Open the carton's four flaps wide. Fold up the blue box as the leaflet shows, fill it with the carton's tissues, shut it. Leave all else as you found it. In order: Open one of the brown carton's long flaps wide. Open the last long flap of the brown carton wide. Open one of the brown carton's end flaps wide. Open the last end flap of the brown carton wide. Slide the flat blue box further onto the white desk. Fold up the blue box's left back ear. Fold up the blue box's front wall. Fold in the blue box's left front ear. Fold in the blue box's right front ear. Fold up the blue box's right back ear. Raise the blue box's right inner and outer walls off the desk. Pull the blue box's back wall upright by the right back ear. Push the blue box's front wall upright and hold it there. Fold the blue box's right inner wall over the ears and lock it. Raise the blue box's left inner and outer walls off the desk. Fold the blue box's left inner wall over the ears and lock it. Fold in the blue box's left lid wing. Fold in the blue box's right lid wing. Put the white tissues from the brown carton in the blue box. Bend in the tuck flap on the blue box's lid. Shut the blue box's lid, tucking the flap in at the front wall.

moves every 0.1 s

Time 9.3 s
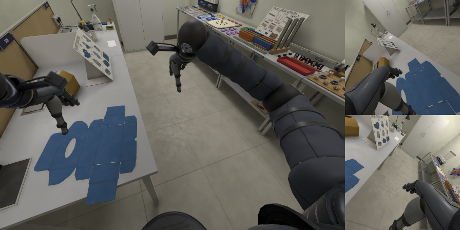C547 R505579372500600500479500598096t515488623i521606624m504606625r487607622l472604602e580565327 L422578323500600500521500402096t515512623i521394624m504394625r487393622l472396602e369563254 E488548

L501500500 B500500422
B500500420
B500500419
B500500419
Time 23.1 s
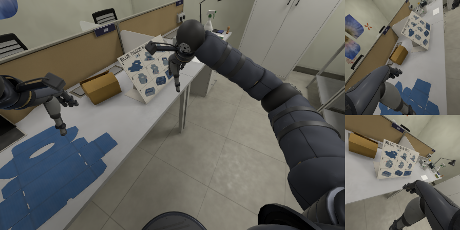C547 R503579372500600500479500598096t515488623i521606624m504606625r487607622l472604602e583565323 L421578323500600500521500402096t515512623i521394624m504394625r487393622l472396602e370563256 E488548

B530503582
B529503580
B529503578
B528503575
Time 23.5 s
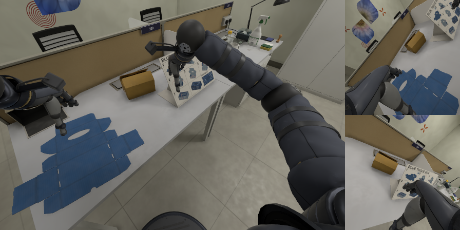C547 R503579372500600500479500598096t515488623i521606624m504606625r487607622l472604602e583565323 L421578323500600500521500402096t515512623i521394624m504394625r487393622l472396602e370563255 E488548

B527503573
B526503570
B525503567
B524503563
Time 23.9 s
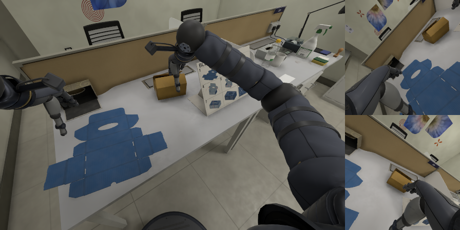C547 R504579372500600500479500598096t515488623i521606624m504606625r487607622l472604602e582565324 L421578323500600500521500402096t515512623i521394624m504394625r487393622l472396602e369563255 E488548

B523503560
L501500500 B522502556
R501500499 B520502552
B519502550
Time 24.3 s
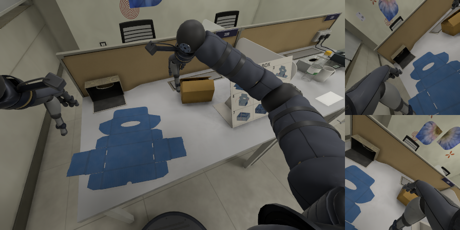C547 R504579372500600500479500598096t515488623i521606624m504606625r487607622l472604602e582565324 L422578323500600500521500402096t515512623i521394624m504394625r488393622l472396602e369563255 E488548

B518502548
B517502544
B515502540
B514502536
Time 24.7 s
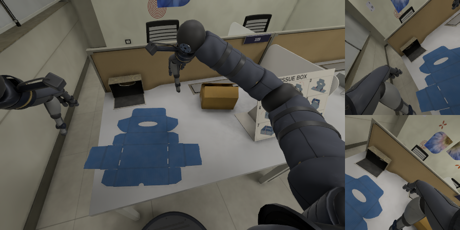C547 R504579372500600500479500598096t515488623i521606624m504606625r487607622l472604602e581565325 L422578323500600500521500402096t515512623i521394624m504394625r487393622l472396602e369563254 E488548

B513502532
R501499500 L501499500 B511502529
B510502525
B508501522
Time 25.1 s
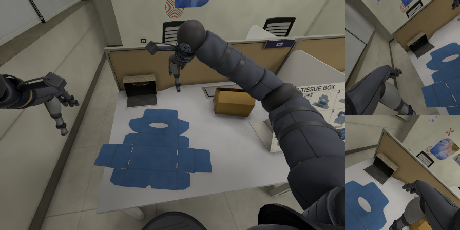C547 R504579372500600500479500598096t515488623i521606624m504606625r487607622l472604602e581565326 L422578323500600500521500402096t515512623i521394624m504394625r487393622l472396602e369563254 E488548

B507501518
R502500499 L501500500 B505501516
B504501513
B502501508
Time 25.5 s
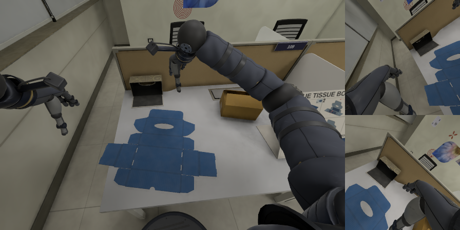C547 R504579372500600500479500598096t515488623i521606624m504606625r487607622l472604602e580565326 L422578323500600500521500402096t515512623i521394624m504394625r487393622l472396602e369563254 E488548

hold
hold
R517504503498502500500t500504501i500496501m500496500r500496500l500497502 B500500500
R533508506496504500500m500495500r500495500
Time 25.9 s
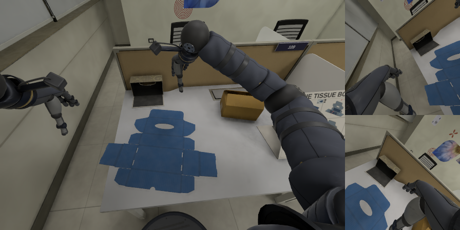C547 R509580373500600498481502598096t515490624i521603625m504604625r488604622l472603603e582566326 L422578323500600500521500402096t515512623i521394624m504394625r487393622l472396602e369563254 E488548

R546512509495505500500t500504501i500495501m500495500r500495500l500497502
R551513510494506500500t500505501m500499500r500497500l500498501
R553513510494506500500t500512502i500494501m500499500
R552513510494506500500t500503501i500499500m500499500
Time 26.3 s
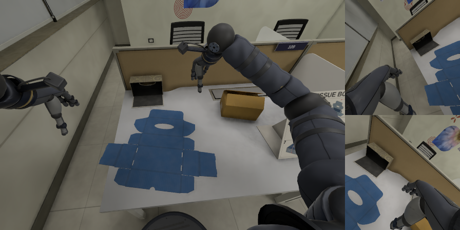C547 R530586376499599490489510599085t515499626i521597626m504601625r488600622l472600605e595568320 L422578323500600500521500402096t515512623i521394624m504394625r487393622l472396602e368563254 E488548

R552513511493507499500t500507501i500497500m500496500
R552513511493507499500t500495499i500502499m500499500e524498484
R553514510494506500500e524496483
R553513510494506500500
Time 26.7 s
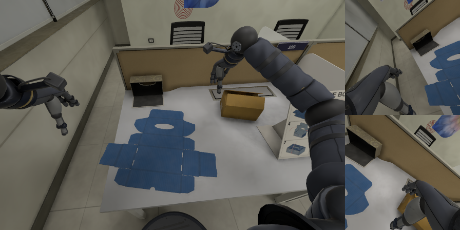C547 R553592381498598480498520598088t515496625i521598625m504599625r488600622l472600605e606568313 L422578323500600500521500402096t515512623i521394624m504394625r487393622l472396602e368564254 E488548

R553513510494506500500i500501500
R552514510494506499500
R552513511494507499500
R552513510494507500500
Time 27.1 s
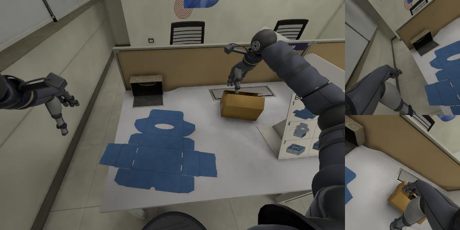C547 R575597385496596471508530595089t515495625i521599625m504600625r488600622l472600605e611567308 L422579323500600500521500402096t515512623i521394624m504394625r488393622l472396602e368563254 E488548

R552513510494506500500
R549513509495505499500
R540510508496505499500
R530507506497504499500
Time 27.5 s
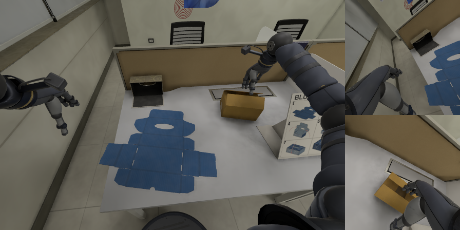C547 R594602388493593464515537592089t515495625i521599625m504600625r488600622l472600605e612566307 L422578323500600500521500402096t515512623i521394624m504394625r488393622l472396602e368563254 E488548

R516503503
hold
R500500500500500500500
hold
hold
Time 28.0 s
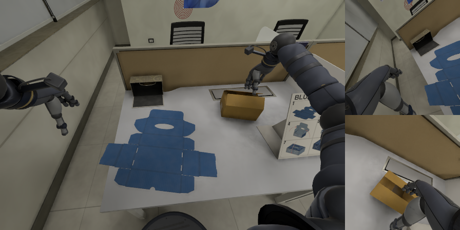C547 R597603389493593463516538591089t515495625i521599625m504600625r488600622l472600605e612566308 L422578323500600500521500402096t515512623i521394624m504394625r487393622l472396602e368563254 E488548

hold
hold
R497511498
R495524497
R497530496e505508493
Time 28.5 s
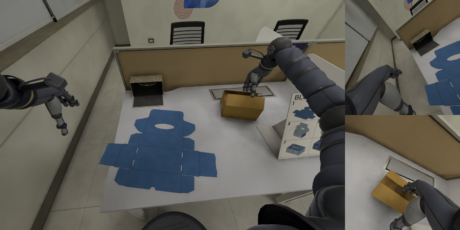C547 R596608388493593463516538591089t515495625i521599625m504600625r488600622l472600605e612568307 L422578323500600500521500402096t515512623i521394624m504394625r487393622l472396602e369563254 E488548

R499526495
R499513489m500501500
R497500482
R497490480
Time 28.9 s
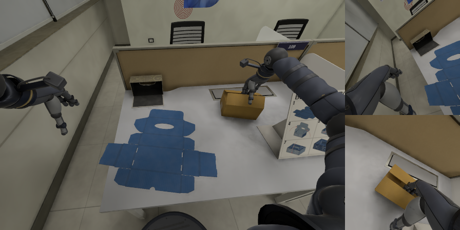C547 R595614383493593463516537591089t515495625i521599625m504599625r488600622l472600605e616569302 L422578323500600500521500402096t515512623i521394624m504394625r487393622l472396602e368563254 E488548

R496485480
R495485476
R495489471
R495497467
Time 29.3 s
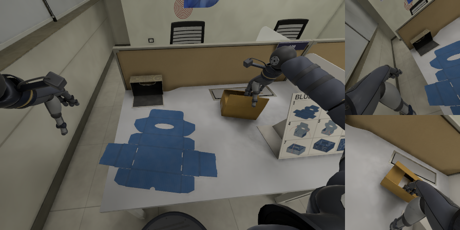C547 R593608373494593463516537591089t515495625i521599625m504600625r488600622l472600605e623566294 L422578323500600500521500402096t515512623i521394624m504394625r487393622l472396602e369563254 E488548

R495505468
R495515473
R496523479
R497528485
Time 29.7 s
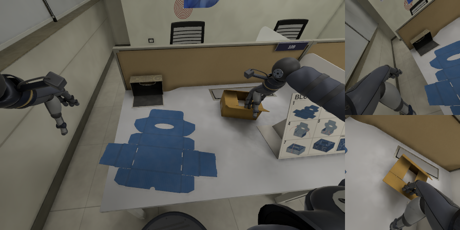C547 R591614362494593463516537591090t515495625i521599625m504600625r488600622l472600605e628563286 L422578323500600500521500402096t515512623i521394624m504394625r487393622l472396602e368563254 E488548

R498529491m500499500
R500522496
R500511499
R501497501i500503500
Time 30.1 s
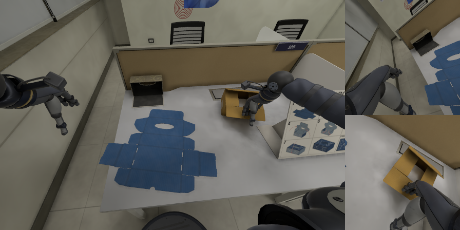C547 R591622359493593463516537591088t515495625i521596626m504598625r488600622l472600605e629564284 L422578323500600500521500402096t515512623i521394624m504394625r487393622l472396602e369563254 E488548

R501485502i500504499m500501500
R501475503
R500472504
R500481503i500499500
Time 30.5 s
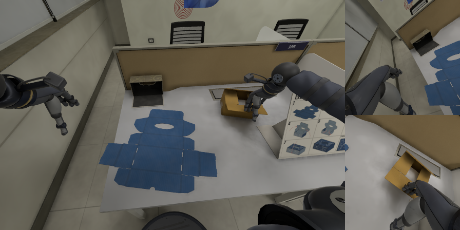C547 R591614360493593463516537591090t515495625i521600625m504599625r488600622l472600605e629563284 L422578323500600500521500402096t515512623i521394624m504394625r488393622l472396602e368563254 E488548

hold
R500500501
hold
R500500502501500499500
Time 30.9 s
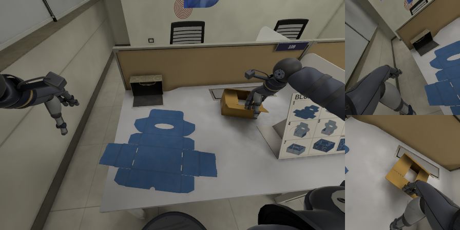C547 R591612360493593463516538591089t515495625i521599625m504599625r488600622l472600605e629563285 L422578323500600500521500402096t515512623i521394624m504394625r487393622l472396602e368563254 E488548

R503498509504502498500
R505496518509504497500
R508495526512506496500
R509495529514507495500
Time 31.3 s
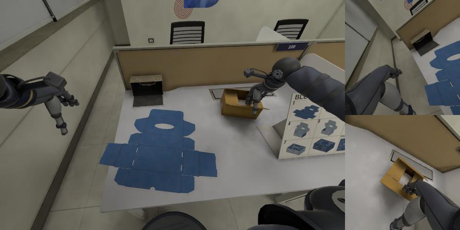C547 R593611368496596474522526594089t515495625i521599625m504599625r488600622l472600605e628564286 L422578323500600500521500402096t515512623i521394624m504394625r487393622l472396602e368563254 E488548

R510495531515507494500e497501505
R509495531515506494500
R509495531516507494500
R509496531516507495500
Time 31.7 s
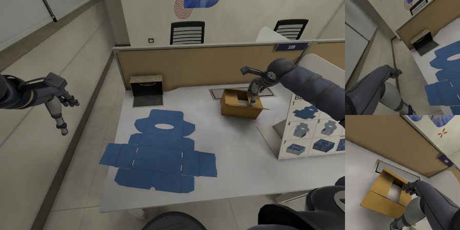C547 R598609382503600496533503594089t515495625i521599625m504599625r488600622l472600605e626566289 L422578323500600500521500402096t515512623i521394624m504394625r487393622l472396602e368563254 E488548

R509496531515507495500
R509496531515507494500
R509496531515507494500
R508497531515506494500
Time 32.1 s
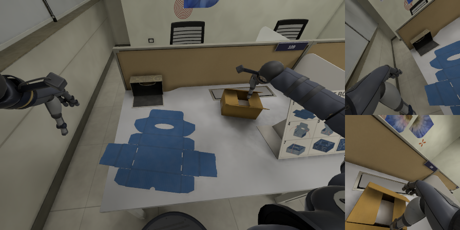C547 R602607397511598517542480588089t515495625i521599625m504599625r488600622l472600605e622570294 L422578323500600500521500402096t515512623i521394624m504394625r487393622l472396602e368563254 E488548

R508502529514506495500
R508510525512505496500
R506519516508503497500
R503523509
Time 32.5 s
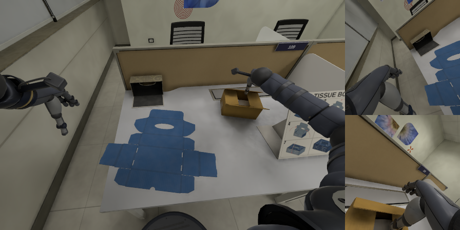C547 R605611408518593532546463581089t515495625i521599625m504599625r488600622l472600605e618575297 L422578323500600500521500402096t515512623i521394624m504394625r487393622l472396602e368563254 E488548

R502514511
R503500516
R503489518501501500500
R503484518503501499500
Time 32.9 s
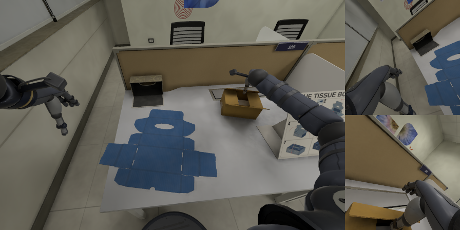C547 R607613414519593533547462580089t515495625i521599625m504599625r488600622l472600605e614577302 L422578323500600500521500402096t515512623i521394624m504394625r487393622l472396602e368563254 E488548

R504483521508500499500e492497511
R505486525512500498500
R505494526514500497500
R504502526515500497500
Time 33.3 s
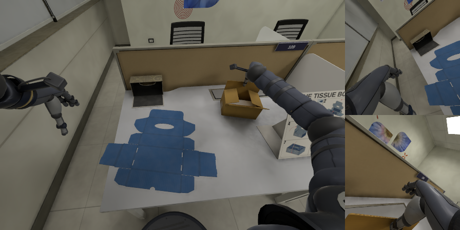C547 R608607425522586546546449573090t515494625i521599625m504599625r488600622l472600605e609578306 L422578323500600500521500402096t515512623i521394624m504394625r488393622l472396602e368563254 E488548

R504512521515500497500
R503520516514500498500
R502527510510500498500
R501529505506500499500
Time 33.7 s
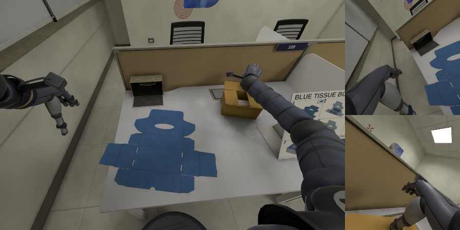C547 R610614433524575561544435563090t515494625i521599625m504599625r488600622l472600605e602585309 L422578323500600500521500402096t515512623i521394624m504394625r487393622l472396602e368563254 E488548

R500522502t500500499
R500512500
R500499499t498492498
R501487499t498489498
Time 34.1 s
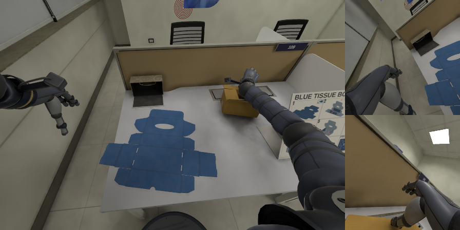C547 R610618433524574563543434561083t516501625i521599625m504599625r488600622l472600605e600587309 L422578323500600500521500402096t515512623i521394624m504394625r487393622l472396602e369563254 E488548

R501477499497500500500t498489498e511486500
R500473498494500501500t499493498
R499481498495500501500t500499500
Rt501503501
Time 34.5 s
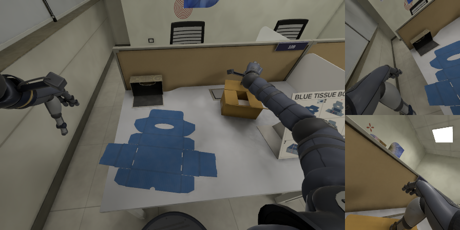C547 R610609432524578559544438565094t514490623i521599625m504599625r488600622l472600605e603582309 L422578323500600500521500402096t515512623i521394624m504394625r487393622l472396602e369563254 E488548

hold
hold
hold
hold
